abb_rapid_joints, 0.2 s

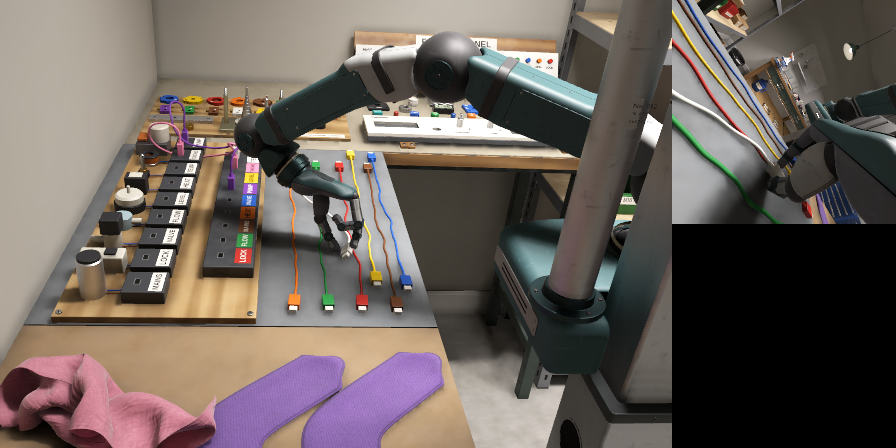R joints -62 68 57 112 155, 281 409 23, -40 -21 -89, -13 -95 28, 7, tips 15 31 125, 15 63 125, 6 44 74. Torso joints 626. Base. Camera -686 522 608, 87 -9 -49, -7 -100 6
MoveAbsJ [-61.5,67.6,57.3,112.1,154.8], vmax, fine, tool0;
g_MoveTo 7.2;
Set_thumb [14.8,30.9,124.7];
Set_index [15.2,62.6,125.3];
Set_middle [6.3,43.6,74.3];
Set_torso [626.3];
Set_base [0.0,0.0,0.0];

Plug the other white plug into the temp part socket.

MoveAbsJ [-61.3,67.3,58.4,111.4,154.8], vmax, fine, tool0;
g_MoveTo 7.0;
Set_thumb [14.6,30.9,124.8];
Set_index [15.0,61.6,125.0];
Set_middle [6.2,43.5,74.3];
Set_base [0.1,0.0,0.0];
